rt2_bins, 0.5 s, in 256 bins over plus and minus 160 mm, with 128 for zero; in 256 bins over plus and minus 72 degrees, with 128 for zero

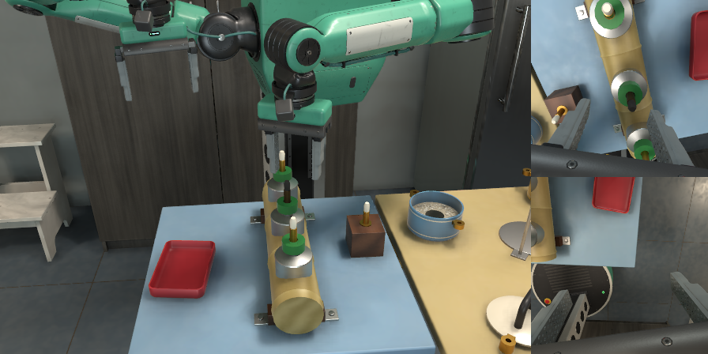R 359 -410 311, 0 0 -100, 0 -100 0, 110. L 551 -217 211, 0 0 -100, -61 -80 0, 64. Camera 1273 -453 627, -84 21 -49, 27 96 -4

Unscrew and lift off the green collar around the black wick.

0 128 128 128 128 128 128 0 127 120 116 127 128 123 107
